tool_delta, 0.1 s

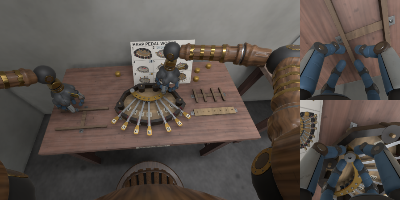R 103 706 525, 0 100 0, -38 0 -92, 33, tips 0 -26 179, 26 0 179, 0 26 179, -26 0 179. L -459 740 414, 1 100 0, 48 0 -88, 38, tips 0 29 179, 29 0 179, -1 -29 178, -28 0 179. Base. Head -4 58. Camera 818, 0 85 53, 100 0 0

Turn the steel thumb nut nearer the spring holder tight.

R500500500500500452499t500500500i500500500m500500500r499500500 L500500500t500499500i500499500m501500500r500501499 B500500500
